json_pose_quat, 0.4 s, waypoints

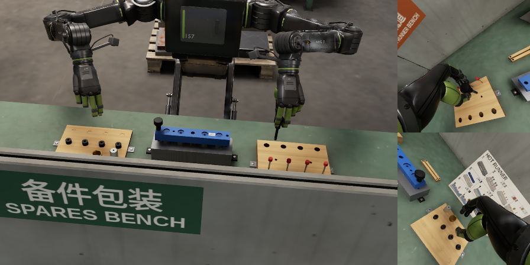R 505 -298 976, 0 0 -100, 92 39 0, 37, tips 15 21 124, 23 73 126, 6 73 125, -10 40 66, -22 39 59. L 522 263 1005, 1 0 -100, -99 -13 -1, 20, tips 15 -29 124, 25 -64 126, 5 -64 125, -10 -43 56, -22 -42 51. Base. Camera 1545 74 1869, -73 -3 -68, -8 100 4
{"right": {"position": [0.505, -0.298, 0.976], "rotation": [0.001, 0.554, 0.833, -0.002], "gripper": 0.037, "thumb": [0.015, 0.021, 0.124], "index": [0.023, 0.073, 0.126], "middle": [0.006, 0.073, 0.125], "ring": [-0.010, 0.040, 0.066], "little": [-0.022, 0.039, 0.059]}, "left": {"position": [0.522, 0.263, 1.005], "rotation": [0.002, -0.752, 0.659, -0.003], "gripper": 0.020, "thumb": [0.015, -0.029, 0.124], "index": [0.025, -0.064, 0.126], "middle": [0.005, -0.064, 0.125], "ring": [-0.010, -0.043, 0.056], "little": [-0.022, -0.042, 0.051]}, "base": [0.000, 0.000, 0.000]}

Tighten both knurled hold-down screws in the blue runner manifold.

{"right": {"position": [0.505, -0.241, 0.976], "rotation": [0.002, 0.357, 0.934, 0.001], "gripper": 0.038, "little": [-0.021, 0.039, 0.059]}, "left": {"position": [0.517, 0.227, 1.008], "rotation": [0.002, -0.876, 0.483, 0.002], "gripper": 0.006, "thumb": [0.018, -0.046, 0.119], "index": [0.023, -0.053, 0.123], "middle": [0.005, -0.058, 0.122], "ring": [-0.010, -0.042, 0.056]}}
